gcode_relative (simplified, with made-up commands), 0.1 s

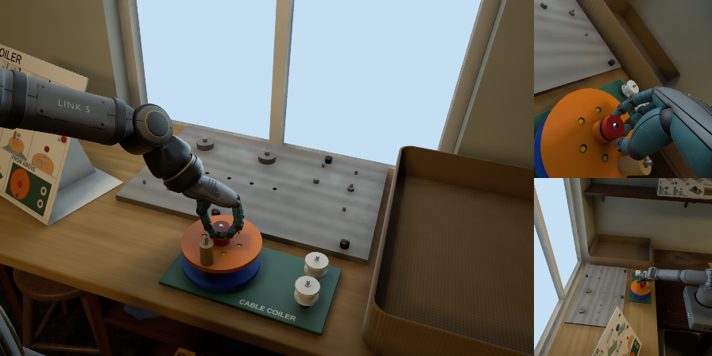R 465 -64 101, 0 0 -100, 26 -97 0, 9, tips 3 30 101, 24 58 106, 3 45 102. Base. Camera -70 -318 613, 78 26 -56, 34 -94 4

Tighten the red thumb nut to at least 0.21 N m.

G91 G1 X0.4 Y0.2 Z-0.2 A0.0 B0.0 C0.0 S41.4
M100 (thumb) 3.7 -6.3 0.6
M100 (index) -1.1 1.5 0.4
M100 (middle) 0.4 7.5 0.9
